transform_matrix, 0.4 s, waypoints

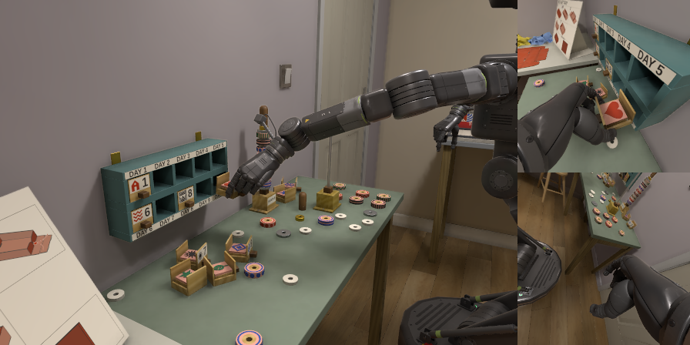R 300 -215 133, 0 -1 -100, 26 97 -1, 45, tips 15 6 124, 15 88 125, 6 44 74, -10 40 66, -21 39 59. L 384 806 151, 55 19 -82, 34 -94 0, 35, tips 16 -12 125, 15 -79 126, 7 -45 63, -10 -43 56, -22 -42 50. Base. Camera -422 1368 499, 75 -60 -29, -63 -78 -1
right matrix: -0.966 0.260 -0.002 0.300 0.260 0.965 -0.006 -0.215 0.000 -0.006 -1.000 0.133; gripper: 0.045; thumb: 0.015 0.006 0.124; index: 0.015 0.088 0.125; middle: 0.006 0.044 0.074; ring: -0.010 0.040 0.066; little: -0.021 0.039 0.059
left matrix: 0.767 0.339 0.545 0.384 0.279 -0.941 0.193 0.806 0.578 0.004 -0.816 0.151; gripper: 0.035; thumb: 0.016 -0.012 0.125; index: 0.015 -0.079 0.126; middle: 0.007 -0.045 0.063; ring: -0.010 -0.043 0.056; little: -0.022 -0.042 0.050
base: 0.000 0.000 0.000

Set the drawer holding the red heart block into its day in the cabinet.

right matrix: -0.966 0.260 -0.001 0.300 0.260 0.966 -0.005 -0.215 0.000 -0.005 -1.000 0.133
left matrix: 0.770 0.339 0.540 0.394 0.280 -0.941 0.191 0.810 0.573 0.004 -0.820 0.147; gripper: 0.019; thumb: 0.017 -0.037 0.120; index: 0.018 -0.055 0.121; ring: -0.010 -0.043 0.055
